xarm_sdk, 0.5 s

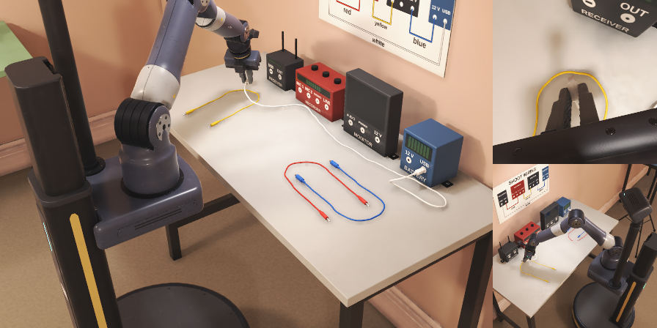R 571 379 865, 28 24 -93, 67 -75 0, 13. Base. Camera -346 -1253 1797, 40 72 -56, 86 -51 -5
arm.set_servo_cartesian([570.8, 379.2, 865.5, 179.8, -21.8, 41.9])
arm.set_gripper_position(100)
base.move(0.0, 0.0, 0.0)

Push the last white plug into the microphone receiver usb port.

arm.set_servo_cartesian([627.3, 410.8, 865.0, 180.0, -22.4, 7.6])
arm.set_gripper_position(0)
base.move(0.1, 0.0, 0.0)
